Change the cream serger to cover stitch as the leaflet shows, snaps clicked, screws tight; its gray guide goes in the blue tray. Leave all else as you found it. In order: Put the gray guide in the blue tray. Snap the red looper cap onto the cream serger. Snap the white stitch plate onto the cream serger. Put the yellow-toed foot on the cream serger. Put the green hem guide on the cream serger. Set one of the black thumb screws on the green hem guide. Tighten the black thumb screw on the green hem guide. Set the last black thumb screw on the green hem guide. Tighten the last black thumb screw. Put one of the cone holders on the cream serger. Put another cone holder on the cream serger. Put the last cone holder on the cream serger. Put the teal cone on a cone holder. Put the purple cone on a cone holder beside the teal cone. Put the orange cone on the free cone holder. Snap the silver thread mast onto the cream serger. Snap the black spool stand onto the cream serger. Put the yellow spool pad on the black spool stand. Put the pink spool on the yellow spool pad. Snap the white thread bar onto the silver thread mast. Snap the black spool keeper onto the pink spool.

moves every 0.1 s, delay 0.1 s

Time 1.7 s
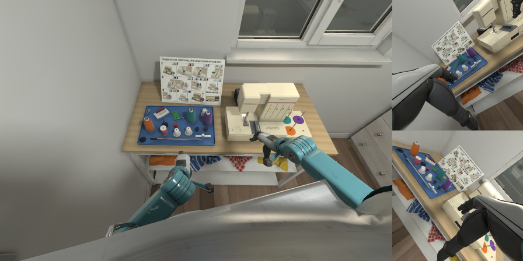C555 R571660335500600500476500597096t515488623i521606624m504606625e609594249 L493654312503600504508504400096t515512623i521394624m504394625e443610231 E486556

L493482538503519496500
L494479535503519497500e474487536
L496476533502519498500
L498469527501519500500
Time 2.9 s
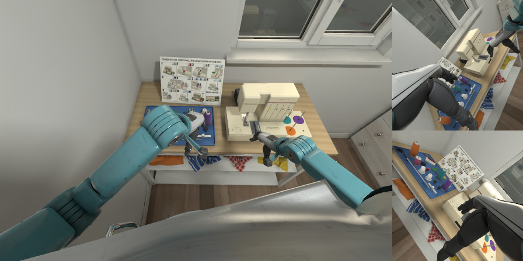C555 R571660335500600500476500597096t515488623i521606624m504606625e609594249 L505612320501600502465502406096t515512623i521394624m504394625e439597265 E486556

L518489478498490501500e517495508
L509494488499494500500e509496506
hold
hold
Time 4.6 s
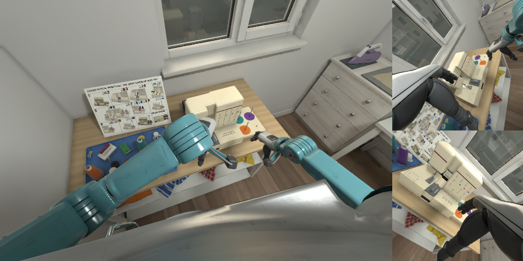C555 R571659335500600500476500597096t515488623i521606624m504606625e609594249 L510609314500600500474500403096t515512623i521394624m504394625e444596267 E486556

L501500497500500500500 B536480445
L500500498 B529484455
B521488466
B513493479
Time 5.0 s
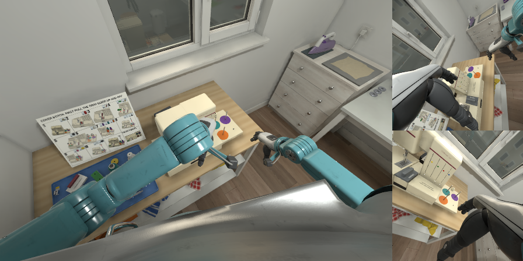C556 R571660335500600500476500597096t515488623i521606624m504606625e609594248 L510609314500600500474500403096t515512623i521394624m504394625e444596266 E486556

hold
hold
hold
hold
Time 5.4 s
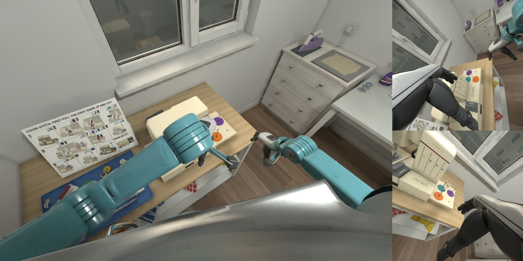C555 R571659335500600500476500597096t515488623i521606624m504606625e609594249 L510609314500600500474500403096t515512623i521394624m504394625e444596267 E486556

hold
hold
hold
hold
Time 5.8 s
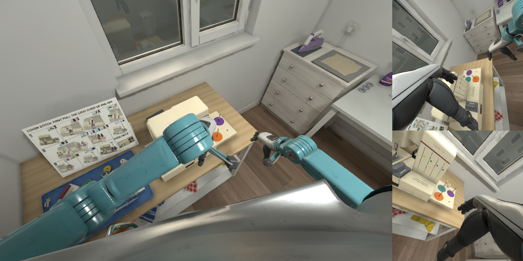C555 R571659335500600500476500597096t515488623i521606624m504606625e609594249 L510609314500600500474500403096t515512623i521394624m504394625e444596267 E486556

hold
R500502500 L500502500
R500506500e500506500 L500506500e495501506
R500510500e500510500 L500510500e493503510
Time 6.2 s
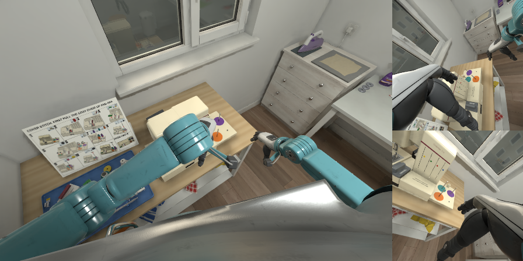C555 R571660335500600500476500597096t515488623i521606624m504606625e609594249 L510609314500600500474500403096t515512623i521394624m504394625e443596268 E486556

R500513500e500514500 L500513500e493507509
R500515500e500516500 L500515501e495510508
R500519500e500520500 L500519500e494513508
R500522500e499522500 L500522500e495517506
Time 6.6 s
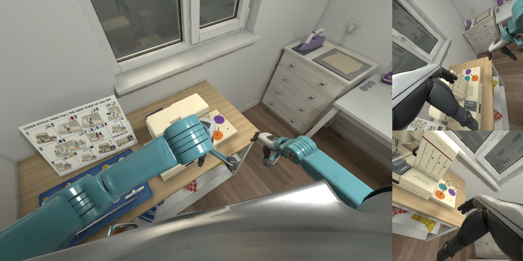C555 R571660335500600500476500597096t515488623i521606624m504606625e609594249 L510609314500600500474500403096t515512623i521394624m504394625e441593270 E486556

R500526500e498523500 L500525500e497521501
R500526500e498522500 L500526500e499522499
R500524500e499521500 L500524500e499522499
R500521500e500521500 L500521500e500521500
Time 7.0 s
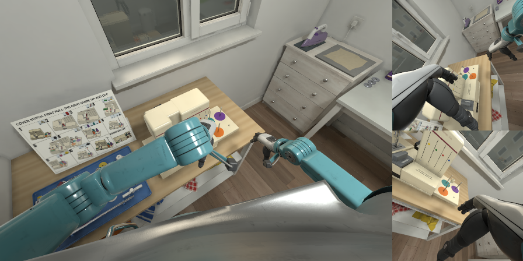C555 R571661335500600500476500597096t515488623i521606624m504606625e608595248 L510611313500600500474500403096t515512623i521394624m504394625e440594271 E486556

R500520500e500521500 L500520500e500521501
R500520500e500521500 L500520500e500521501
R500520500e501520500 L500520500e501521501
R500521500e500520500 L500521500e500522501
